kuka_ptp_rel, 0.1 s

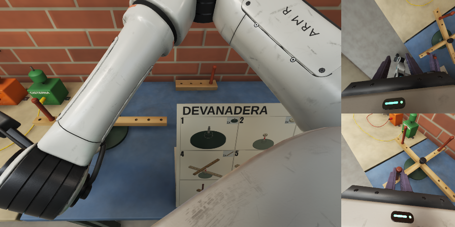R joints 113 -1 -109 119 -124 76 -66, 425 89 158, 68 19 -71, 28 -96 0, 14. L joints 131 62 -96 101 -64 115 -103, 380 330 345, 0 0 -100, 53 -85 0, 54. Torso joints 375. Base. Head -31 48. Camera 137 -41 502, 57 -34 -74, -52 -86 0

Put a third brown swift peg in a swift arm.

R: PTP_REL {A1 -0.28, A2 -0.15, A3 -0.35, A4 0.00, A5 -0.44, A6 -0.03, A7 0.32}
R: GRIP(0.0)
